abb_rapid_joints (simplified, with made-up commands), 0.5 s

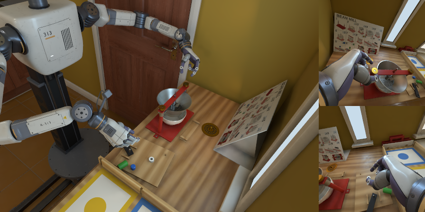R joints 52 43 -61 107 32 -53 99, 627 -93 1019, 24 66 -72, 94 -34 0, 13, tips 15 27 124, 15 68 124, 7 43 74, -10 40 66, -22 39 59. L joints 42 70 -41 87 114 -40 20, 615 357 1075, 13 -79 -60, -99 -16 0, 25, tips 15 -19 124, 15 -74 125, 6 -44 74, -10 -40 66, -21 -39 60. Torso joints 758. Base. Camera 960 -500 1686, -36 63 -69, 83 55 8
T_ROB_R: MoveAbsJ [52.2,43.2,-60.5,107.1,31.9,-53.0,99.1], v10, fine, tool0;
T_ROB_R: g_MoveTo 13.1;
T_ROB_R: Set_thumb [15.3,27.4,123.5];
T_ROB_R: Set_index [15.3,67.6,124.5];
T_ROB_R: Set_middle [6.5,43.3,73.9];
T_ROB_R: Set_ring [-9.8,40.4,65.7];
T_ROB_R: Set_little [-21.7,39.1,58.9];
T_ROB_L: MoveAbsJ [42.1,70.1,-41.0,87.0,114.1,-40.4,20.3], v10, fine, tool0;
T_ROB_L: g_MoveTo 25.1;
T_ROB_L: Set_thumb [15.5,-19.1,124.0];
T_ROB_L: Set_index [15.2,-74.5,125.1];
T_ROB_L: Set_middle [6.5,-44.0,74.1];
T_ROB_L: Set_ring [-9.8,-40.2,65.7];
T_ROB_L: Set_little [-21.1,-39.4,59.7];
Set_torso [757.9];
Set_base [0.0,0.0,0.0];

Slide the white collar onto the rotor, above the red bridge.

T_ROB_R: MoveAbsJ [50.0,33.0,-66.0,86.1,25.8,-43.9,94.8], v300, fine, tool0;
T_ROB_R: g_MoveTo 20.8;
T_ROB_R: Set_thumb [14.9,22.2,124.4];
T_ROB_R: Set_index [14.5,71.9,124.9];
T_ROB_R: Set_middle [6.5,43.4,74.6];
T_ROB_R: Set_ring [-9.8,40.4,66.5];
T_ROB_R: Set_little [-21.5,39.1,59.4];
T_ROB_L: MoveAbsJ [45.0,83.0,-47.7,110.1,77.8,-29.9,70.9], v200, fine, tool0;
T_ROB_L: g_MoveTo 24.9;
T_ROB_L: Set_thumb [15.4,-19.2,124.0];
T_ROB_L: Set_index [15.3,-74.2,125.1];
T_ROB_L: Set_middle [6.5,-44.0,74.2];
T_ROB_L: Set_ring [-9.9,-40.0,65.6];
T_ROB_L: Set_little [-20.9,-39.8,59.1];
